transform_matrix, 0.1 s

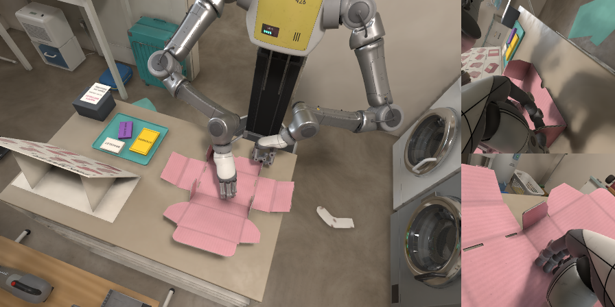R 650 -18 17, 1 0 -100, 88 47 1, 81, tips 11 1 133, 25 100 135, 7 97 135, -11 100 131. L 533 77 38, 42 2 -91, -6 100 0, 0, tips 18 -41 122, 24 -56 122, 7 -48 78, -11 -44 70. Base. Camera 1080 91 896, -53 -14 -84, -32 94 5
right matrix: -0.474 0.880 0.014 0.650 0.880 0.474 0.000 -0.018 -0.006 0.012 -1.000 0.017; gripper: 0.081; thumb: 0.011 0.001 0.133; index: 0.025 0.100 0.135; middle: 0.007 0.097 0.135; ring: -0.011 0.100 0.131
left matrix: -0.905 -0.058 0.422 0.533 -0.053 0.998 0.025 0.077 -0.423 0.000 -0.906 0.038; gripper: 0.000; thumb: 0.018 -0.041 0.122; index: 0.024 -0.056 0.122; middle: 0.007 -0.048 0.078; ring: -0.011 -0.044 0.070
base: 0.000 0.000 0.000

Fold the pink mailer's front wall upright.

right matrix: -0.476 0.879 0.002 0.649 0.879 0.476 0.002 -0.020 0.001 0.002 -1.000 0.002; gripper: 0.078; thumb: 0.012 0.008 0.134; index: 0.025 0.099 0.136; middle: 0.007 0.106 0.137
left matrix: -0.905 -0.058 0.420 0.547 -0.053 0.998 0.025 0.077 -0.421 0.000 -0.907 0.048; thumb: 0.021 -0.065 0.110; index: 0.024 -0.037 0.110; middle: 0.007 -0.048 0.075; ring: -0.011 -0.044 0.067
